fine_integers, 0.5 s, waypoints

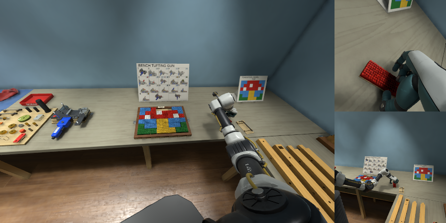R 445 -692 23, 1 0 -100, 0 -100 0, 29, tips 16 16 107, 16 77 108, 6 44 74, -10 40 66, -22 39 59. Base. Head -26 38. Camera 123 -43 600, 64 -34 -69, -43 -90 4
44540,-69192,2338,-31413,-5,-110,2916,1605,1643,10699,1588,7743,10809,630,4374,7414,-984,4007,6601,-2162,3906,5927,0,0,0,-4495,6587

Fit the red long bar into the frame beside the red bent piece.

44454,-69372,1338,-31397,209,-84,2181,1705,2243,10599,1688,7343,10709,632,4375,7424,-988,4001,6593,-2142,3901,5929,-15,-40,2,-4460,6540
